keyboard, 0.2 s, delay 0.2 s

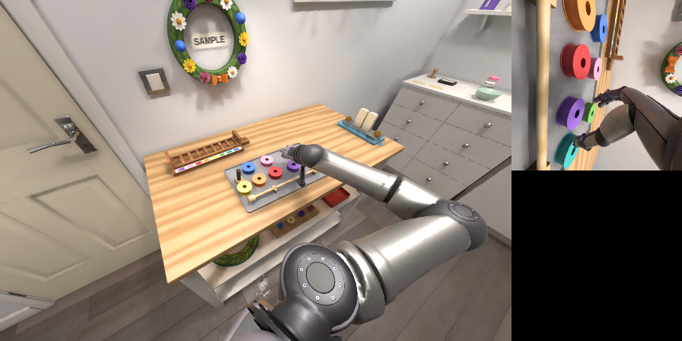R 155 461 518, 42 75 52, -78 0 63, 67, tips 12 0 105, 20 79 106, 5 79 105, -8 34 56. Base. Head -50 45. Camera 517, 0 71 70, 100 0 0

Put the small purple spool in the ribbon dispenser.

> f15 s1
